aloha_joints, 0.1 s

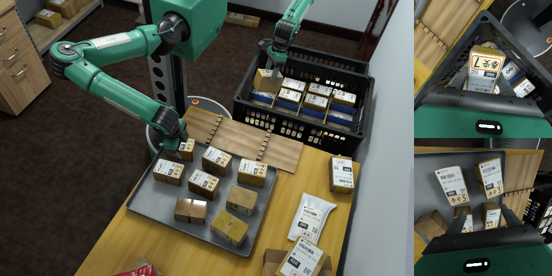R joints 51 115 -65 119 -64 68 -12, 324 -542 921, 5 29 -95, -21 94 28, 83. L joints 92 27 -92 115 94 -72 -54, 457 -16 921, -6 -27 -96, -63 76 -18, 67. Torso joints 566. Base. Camera 771 -1138 1916, -30 53 -79, 87 49 0
[1.601, 0.465, -1.614, 2.011, 1.647, -1.256, -0.934, 0.61, 0.885, 2.011, -1.135, 2.079, -1.109, 1.195, -0.207, 0.76, 0.566, 0.000, 0.000, 0.000]

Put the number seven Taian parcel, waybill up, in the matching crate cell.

[1.588, 0.429, -1.696, 2.041, 1.564, -1.296, -1.107, 0.58, 0.818, 2.049, -1.163, 2.098, -1.294, 1.148, -0.174, 0.76, 0.563, 0.000, 0.000, 0.000]
